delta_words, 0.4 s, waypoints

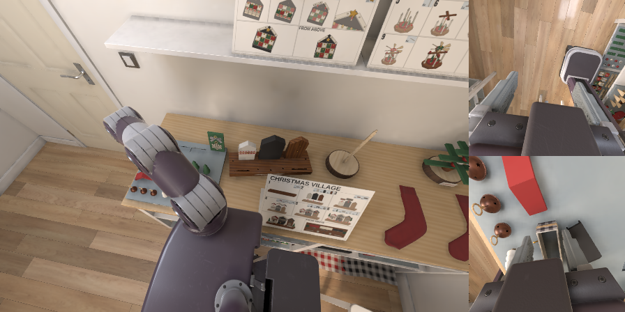R -390 874 425, -1 100 1, 17 0 99, 50. L -432 622 -452, 0 100 0, 17 0 98, 94. Base. Head -80 59. Camera 962, 0 86 52, 100 0 0

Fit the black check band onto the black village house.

R right 3 down 36 away 1 tipnear 1 tipright 1 L right 0 B500500500
